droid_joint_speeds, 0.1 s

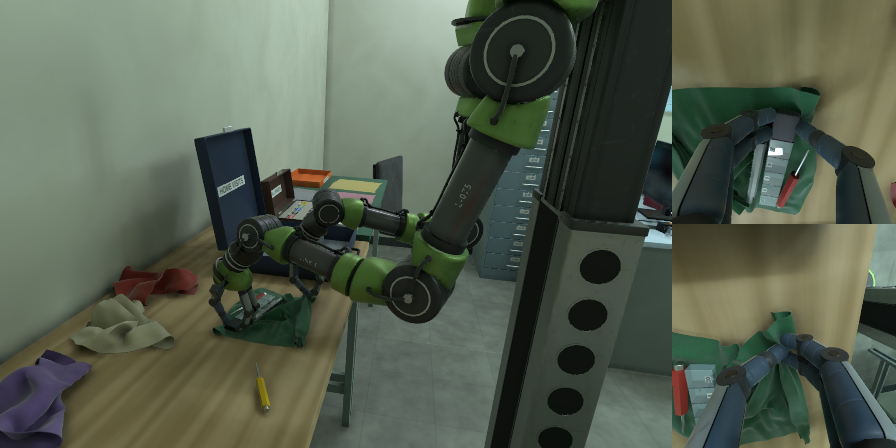R joints -19 -6 111 -10 -74 -161, 438 -107 848, -14 1 -99, -99 -1 14, 0, tips 0 -4 146, 12 4 148, -12 4 147. L joints -19 10 90 -7 -60 -167, 572 58 839, -1 -1 -100, 99 -15 0, 22, tips 0 21 145, 12 -17 147, -12 -19 146. Torso joints 663. Base. Camera 219 847 1356, 15 -94 -31, -98 -18 5

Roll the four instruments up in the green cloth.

[0.00, 0.00, 0.00, 0.00, 0.00, 0.00, 1.00, 0.000, 0.000, 0.000, 0.000, 0.000, 0.000, 0.000, 0.000, 0.000, 0.00, 0.00, 0.05, 0.00, -0.05, -0.01, 0.94, 0.000, 0.000, 0.000, 0.000, 0.000, 0.000, 0.000, 0.000, 0.000, 0.000, 0.000, 0.000, 0.00]
